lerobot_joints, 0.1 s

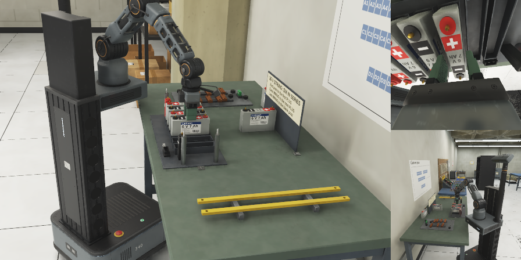R joints 92 41 90 0 49 -56, 40 -509 114, 0 0 -100, -59 -81 0, 41. Torso joints 579. Base. Camera -1059 -1498 739, 68 60 -42, 67 -74 4
{"j1.pos": 92.2, "j2.pos": 41.0, "j3.pos": 90.0, "j4.pos": -0.4, "j5.pos": 49.2, "j6.pos": -55.6, "grip.pos": 43, "t1.pos": 578.6, "forward.pos": 0.0, "left.pos": 0.0, "turn_left.pos": 0.0}

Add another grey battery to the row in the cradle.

{"j1.pos": 92.2, "j2.pos": 39.1, "j3.pos": 89.6, "j4.pos": -0.3, "j5.pos": 51.5, "j6.pos": -55.7, "grip.pos": 43, "t1.pos": 578.5, "forward.pos": 0.0, "left.pos": 0.0, "turn_left.pos": 0.0}
